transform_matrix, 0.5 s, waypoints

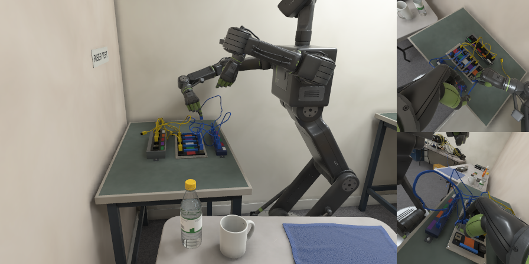R 462 -196 130, -35 18 -92, -9 97 22, 0, tips 16 35 124, 17 54 126, 6 45 62, -10 42 56, -22 42 51. L 369 -156 306, 34 -64 -69, -34 -76 55, 16, tips 15 -25 124, 15 -68 125, 6 -43 74, -10 -40 66, -22 -40 59. Base. Camera 521 1203 553, -3 -94 -35, -100 4 -1
right matrix: -0.933 -0.085 -0.350 0.462 -0.155 0.972 0.176 -0.196 0.325 0.219 -0.920 0.130; gripper: 0.000; thumb: 0.016 0.035 0.124; index: 0.017 0.054 0.126; middle: 0.006 0.045 0.062; ring: -0.010 0.042 0.056; little: -0.022 0.042 0.051
left matrix: 0.877 -0.345 0.335 0.369 -0.054 -0.764 -0.644 -0.156 0.478 0.546 -0.688 0.306; gripper: 0.016; thumb: 0.015 -0.025 0.124; index: 0.015 -0.068 0.125; middle: 0.006 -0.043 0.074; ring: -0.010 -0.040 0.066; little: -0.022 -0.040 0.059
base: 0.000 0.000 0.000

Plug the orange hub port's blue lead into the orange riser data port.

right matrix: -0.974 0.007 -0.228 0.482 -0.016 0.995 0.101 -0.185 0.227 0.102 -0.968 0.094; thumb: 0.017 0.047 0.121; index: 0.019 0.042 0.121; middle: 0.007 0.045 0.062; ring: -0.011 0.043 0.056
left matrix: 0.877 -0.345 0.336 0.370 -0.054 -0.764 -0.644 -0.156 0.478 0.546 -0.688 0.306; middle: 0.006 -0.043 0.073; little: -0.021 -0.040 0.060
